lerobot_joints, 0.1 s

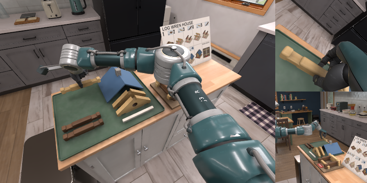R joints 91 12 -93 78 59 -68 62, 649 103 1028, 0 1 -100, 98 19 0, 7, tips 15 31 124, 16 63 125, 7 44 66, -10 41 59, -21 39 53. Torso joints 728. Base. Head -18 46. Camera 131 -25 1449, 65 -21 -73, -31 -95 0
{"j1.pos": 91.4, "j2.pos": 12.0, "j3.pos": -92.6, "j4.pos": 78.1, "j5.pos": 59.3, "j6.pos": -67.7, "j7.pos": 62.4, "grip.pos": 7, "thumb_x.pos": 15.4, "thumb_y.pos": 31.2, "thumb_z.pos": 124.1, "index_x.pos": 15.9, "index_y.pos": 63.0, "index_z.pos": 125.1, "middle_x.pos": 6.6, "middle_y.pos": 43.5, "middle_z.pos": 66.1, "ring_x.pos": -9.8, "ring_y.pos": 40.5, "ring_z.pos": 58.8, "little_x.pos": -21.3, "little_y.pos": 39.4, "little_z.pos": 53.5, "t1.pos": 727.6, "forward.pos": 0.0, "left.pos": 0.0, "turn_left.pos": 0.0, "pan.pos": -18.0, "tilt.pos": 46.4}

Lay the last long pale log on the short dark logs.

{"j1.pos": 94.4, "j2.pos": 20.3, "j3.pos": -93.2, "j4.pos": 86.6, "j5.pos": 62.1, "j6.pos": -68.6, "j7.pos": 62.0, "grip.pos": 0, "thumb_x.pos": 16.5, "thumb_y.pos": 44.6, "thumb_z.pos": 120.2, "index_x.pos": 17.7, "index_y.pos": 50.1, "index_z.pos": 121.1, "middle_x.pos": 6.6, "middle_y.pos": 43.5, "middle_z.pos": 64.4, "ring_x.pos": -9.8, "ring_y.pos": 41.2, "ring_z.pos": 57.3, "little_x.pos": -21.0, "little_y.pos": 39.9, "little_z.pos": 52.3, "t1.pos": 727.3, "forward.pos": 0.0, "left.pos": 0.1, "turn_left.pos": 0.0, "pan.pos": -18.1, "tilt.pos": 46.4}
